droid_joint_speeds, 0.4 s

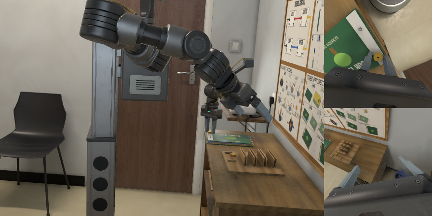R joints 63 124 -71 133 -28 11 -94, 343 -524 315, 71 25 -66, 38 -92 6, 110. L joints 92 39 -126 117 -58 -14 -161, 421 285 38, 1 0 -100, -58 81 0, 32. Torso joints 772. Base. Camera -36 -1546 544, 11 97 -21, 99 -10 5

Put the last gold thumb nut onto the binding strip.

[0.00, -0.02, -0.03, -0.01, 0.01, -0.01, -0.02, 0.00, 0.12, -0.36, 0.19, 0.06, -0.21, 0.18, 1.50, 0.71, 0.006, 0.000, 0.000, 0.000]
